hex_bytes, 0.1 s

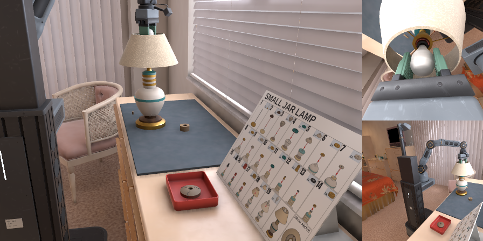R -133 109 1344, 0 100 0, -39 0 -92, 44. Base. Camera 498, 0 33 94, 100 0 0

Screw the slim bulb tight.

8008008008037FFADF937800800800
